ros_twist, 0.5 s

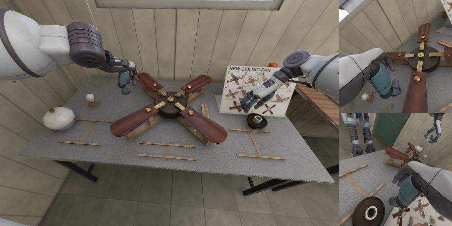R 744 -349 149, 1 2 -100, -39 92 1, 49, tips 22 22 153, 34 92 155, 9 91 154. L 640 262 275, 1 0 -100, -100 3 -1, 16, tips 24 -32 133, 26 -83 135, 9 -54 93. Base. Camera 216 13 620, 66 11 -75, 16 -99 0

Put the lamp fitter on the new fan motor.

right_twist: {linear: {x: 0.004, y: -0.138, z: -0.067}, angular: {x: 0.00, y: 0.01, z: 0.59}}
right_gripper: {position: 0.046}
right_thumb: {thumb_x: -0.001, thumb_y: 0.000, thumb_z: 0.000}
right_index: {index_x: 0.000, index_y: 0.002, index_z: -0.001}
right_middle: {middle_x: 0.000, middle_y: 0.002, middle_z: 0.000}
left_twist: {linear: {x: -0.001, y: 0.001, z: 0.001}, angular: {x: 0.00, y: -0.01, z: 0.02}}
left_gripper: {position: 0.016}
left_thumb: {thumb_x: 0.000, thumb_y: 0.000, thumb_z: 0.000}
left_index: {index_x: 0.000, index_y: 0.000, index_z: 0.000}
left_middle: {middle_x: 0.000, middle_y: 0.000, middle_z: 0.000}
cmd_vel: {linear: {x: 0.000, y: 0.000}, angular: {z: 0.000}}
